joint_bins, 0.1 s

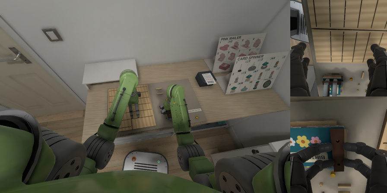R joints -12 -10 33 82 130 133 38, 449 -125 56, 1 -2 -100, -25 97 -2, 18, tips 18 -18 130, 18 16 131, -18 17 131, -18 -18 131. L joints -15 -37 83 64 57 -144 -94, 416 111 167, 0 0 -100, 97 26 0, 126, tips 18 74 147, 18 -75 147, -18 -74 147, -18 74 147. Torso joints 761. Base. Camera 100 7 813, 51 5 -86, 10 -99 0

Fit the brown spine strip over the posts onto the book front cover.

129 128 127 128 130 127 128 7 128 128 128 128 128 128 128 128 128 128 128 128 128 128 128 128 128 128 128 255 128 128 128 128 128 128 128 128 128 128 128 128 128 128 128 128
